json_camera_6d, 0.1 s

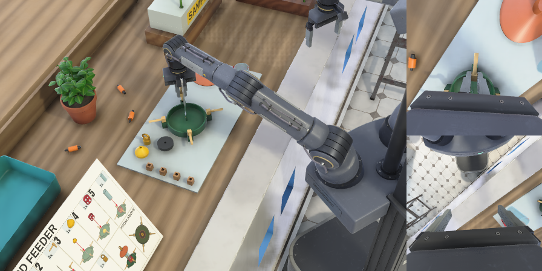R 409 -337 1906, 6 64 76, -87 42 -28, 110. L -79 -156 2052, 5 62 78, 98 -17 6, 13. Base. Camera 2536, -6 -64 -77
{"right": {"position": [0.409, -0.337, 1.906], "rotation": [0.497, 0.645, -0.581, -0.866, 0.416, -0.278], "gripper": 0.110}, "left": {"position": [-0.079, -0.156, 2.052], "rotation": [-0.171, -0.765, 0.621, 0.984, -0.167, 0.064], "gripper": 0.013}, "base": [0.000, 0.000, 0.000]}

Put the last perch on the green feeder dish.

{"right": {"position": [0.408, -0.337, 1.906], "rotation": [0.497, 0.645, -0.581, -0.866, 0.416, -0.279], "gripper": 0.110}, "left": {"position": [-0.078, -0.154, 2.055], "rotation": [-0.170, -0.765, 0.621, 0.984, -0.167, 0.064], "gripper": 0.008}, "base": [0.000, 0.000, 0.000]}
